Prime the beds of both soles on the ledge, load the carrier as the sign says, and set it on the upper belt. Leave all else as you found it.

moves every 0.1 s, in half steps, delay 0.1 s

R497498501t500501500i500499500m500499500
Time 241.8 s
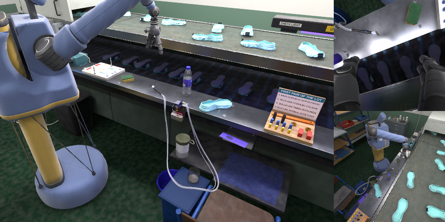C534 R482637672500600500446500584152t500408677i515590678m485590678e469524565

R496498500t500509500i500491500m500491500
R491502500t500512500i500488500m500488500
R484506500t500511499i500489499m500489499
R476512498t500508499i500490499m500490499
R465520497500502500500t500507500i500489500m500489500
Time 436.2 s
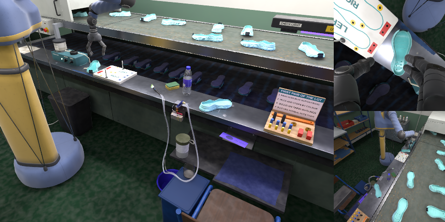C534 R357662724500600501400500498079t500449677i515550678m485550678e436546659

R557408458
R548422462
R539436471
R528454479
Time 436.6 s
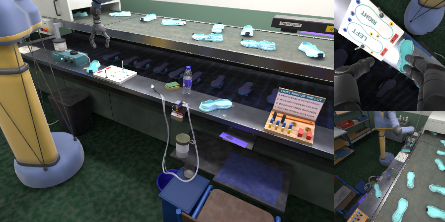C534 R369643715500600501400500498079t500449677i515550678m485550678e442529642

R517470486
R507484492
hold
hold
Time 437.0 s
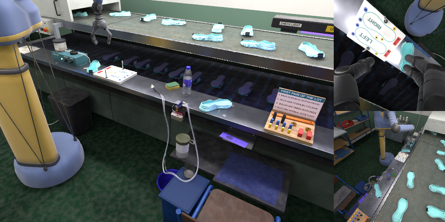C534 R374636712500600501400500498079t500449677i515550678m485550678e443523636

hold
R497498496 B500499500
B499497500
B497494500
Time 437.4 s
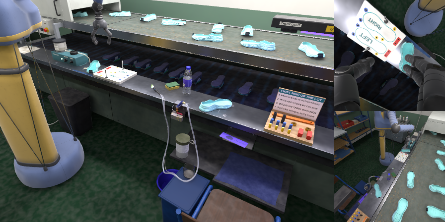C534 R374636712500600500400500498079t500449677i515550678m485550678e443523636

B495491499
B494488498
B492484498
B491481498
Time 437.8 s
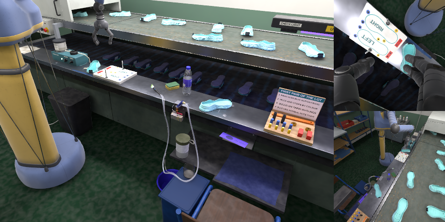C534 R378636709500600500400500498079t500449677i515550678m485550678e447523633

B490479498
B488476498
B487473497
B486471497
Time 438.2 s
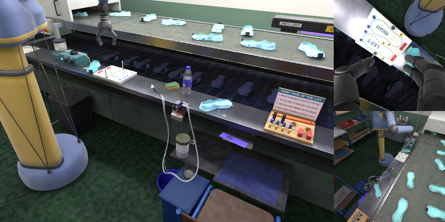C534 R387637703500600500400500499079t500449677i515550678m485550678e455523627

B484469497
B483466496
R496496498 B482464496
B481462496
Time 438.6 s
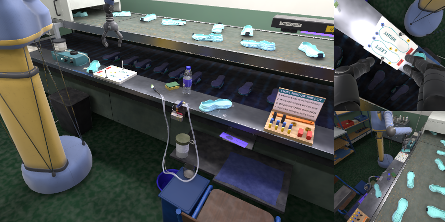C534 R400636694500600500400500500079t500449677i515550678m485550678e468523617

B480460496
B480459495
B479457495
B479456495
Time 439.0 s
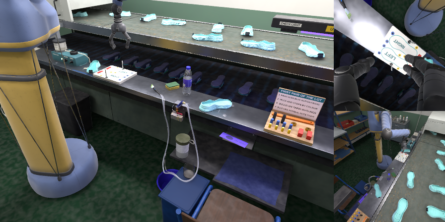C534 R417636683500600500400500501079t500449677i515550678m485550678e484523605

B478455495
B477454495
B477454495
B477454495
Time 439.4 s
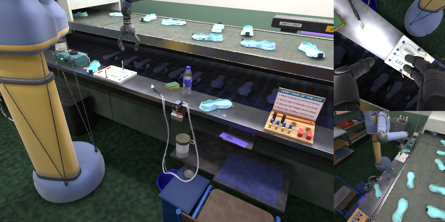C534 R437636670500600500400500503079t500449677i515550678m485550678e502523591

B477454495
B477453495
B477453495
B478454495
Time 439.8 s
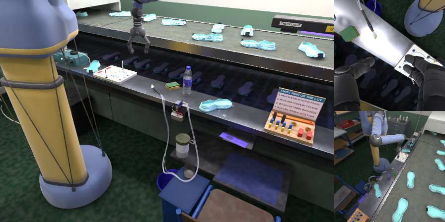C534 R456636656500600500400500504079t500449677i515550678m485550678e521523576

B478455495
B478456495
B479457496
B480459496
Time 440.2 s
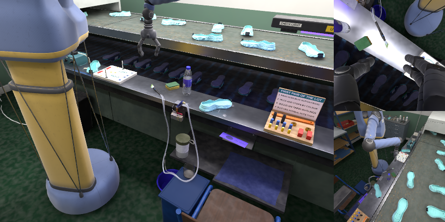C534 R475636642500600500400500506079t500449677i515550678m485550678e539523561

B480460495
B481462496
B482464496
B483466496
